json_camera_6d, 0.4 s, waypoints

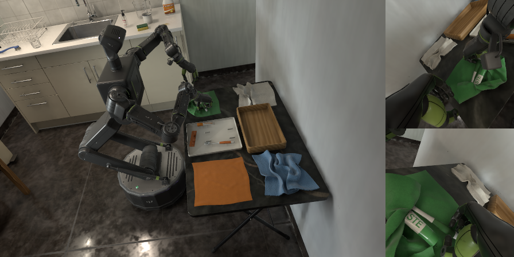R 79 -121 1668, 15 74 66, 92 -35 19, 9, tips 17 27 106, 18 60 108, 6 43 74, -10 40 66, -21 39 60. L -19 -301 1719, 5 74 67, -97 -13 22, 25, tips 15 -27 124, 21 -67 125, 4 -67 125, -12 -67 121, -27 -69 109. Base. Camera 1029, -15 -73 -66
{"right": {"position": [0.079, -0.121, 1.668], "rotation": [-0.369, -0.574, 0.731, 0.918, -0.349, 0.190], "gripper": 0.009, "thumb": [0.017, 0.027, 0.106], "index": [0.018, 0.060, 0.108], "middle": [0.006, 0.043, 0.074], "ring": [-0.010, 0.040, 0.066], "little": [-0.021, 0.039, 0.060]}, "left": {"position": [-0.019, -0.301, 1.719], "rotation": [-0.254, 0.660, -0.707, -0.966, -0.132, 0.224], "gripper": 0.025, "thumb": [0.015, -0.027, 0.124], "index": [0.021, -0.067, 0.125], "middle": [0.004, -0.067, 0.125], "ring": [-0.012, -0.067, 0.121], "little": [-0.027, -0.069, 0.109]}, "base": [0.000, 0.000, 0.000]}

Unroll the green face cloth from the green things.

{"right": {"position": [0.079, -0.121, 1.668], "rotation": [-0.369, -0.574, 0.731, 0.918, -0.349, 0.190], "gripper": 0.007, "thumb": [0.017, 0.026, 0.106], "index": [0.019, 0.052, 0.108], "middle": [0.006, 0.043, 0.074], "ring": [-0.011, 0.040, 0.066], "little": [-0.021, 0.039, 0.060]}, "left": {"position": [-0.019, -0.301, 1.719], "rotation": [-0.254, 0.660, -0.707, -0.966, -0.132, 0.224], "gripper": 0.025, "thumb": [0.015, -0.027, 0.124], "index": [0.021, -0.067, 0.125], "middle": [0.004, -0.067, 0.125], "ring": [-0.013, -0.067, 0.122], "little": [-0.028, -0.069, 0.110]}, "base": [0.000, 0.000, 0.000]}
